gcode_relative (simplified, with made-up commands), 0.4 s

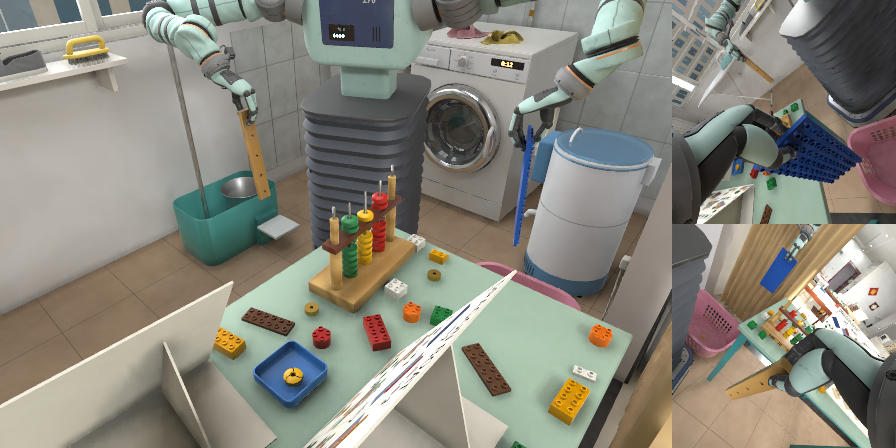R 378 -166 957, -4 8 -100, 34 94 7, 6, tips 12 27 104, 15 45 104, 6 46 104. L 366 428 966, 2 4 -100, -2 100 4, 0, tips 13 -33 103, 22 -46 105, 4 -46 104. Base. Camera 1231 370 1320, -78 -30 -55, -35 94 -3

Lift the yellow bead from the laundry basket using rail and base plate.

T1 G91 G1 X0.0 Y0.0 Z0.0 A0.0 B0.0 C0.0 S0.0
T1 M100 (thumb) -1.0 0.1 -1.1
T1 M100 (index) -0.7 0.7 0.2
T2 G91 G1 X-23.3 Y-5.2 Z4.5 A-2.2 B0.7 C5.3 S0.0
T2 M100 (thumb) -1.4 6.1 5.5
T2 M100 (middle) -0.6 -4.3 3.1
